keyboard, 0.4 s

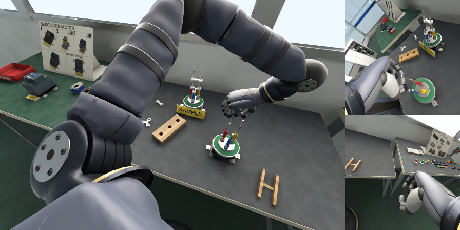R 495 364 -183, -17 97 19, 76 0 65, 11, tips 17 28 106, 18 66 108, 6 43 74, -10 40 66, -21 39 59. L 212 378 350, 0 100 0, 90 0 -44, 0, tips 17 -36 105, 19 -54 108, 6 -43 74, -10 -40 65, -21 -39 59. Base. Head 50 47. Camera 605, 0 73 68, 100 0 0

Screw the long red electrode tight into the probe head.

R> x1 L> a1 w2 e23 thumb 1 -9 -4 index 2 7 -5 middle 0 0 -4 ring 0 0 -3 little 1 -1 -3
